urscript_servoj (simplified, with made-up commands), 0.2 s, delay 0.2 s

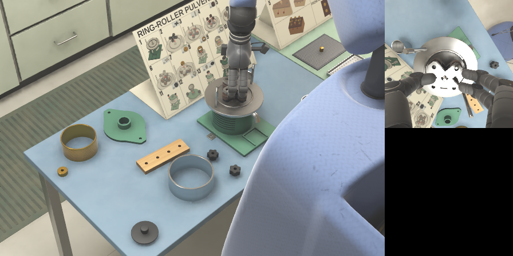R joints 95 49 -115 107 -69 -2 2, 710 -317 161, 0 1 -100, -81 58 1, 49, tips 0 -38 162, 15 35 161, -15 31 160. Torso joints 831. Base. Camera -312 582 1360, 57 -41 -71, -58 -82 1
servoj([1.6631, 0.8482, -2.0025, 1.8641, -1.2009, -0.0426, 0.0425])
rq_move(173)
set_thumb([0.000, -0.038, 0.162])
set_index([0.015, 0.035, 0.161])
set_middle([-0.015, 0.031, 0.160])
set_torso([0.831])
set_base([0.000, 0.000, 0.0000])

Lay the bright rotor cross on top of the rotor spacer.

servoj([1.6539, 0.8464, -2.0029, 1.8596, -1.1949, -0.0470, 0.0396])
rq_move(198)
set_thumb([0.000, -0.029, 0.159])
set_index([0.015, 0.026, 0.158])
set_middle([-0.015, 0.025, 0.158])
set_base([0.000, 0.000, -0.0001])
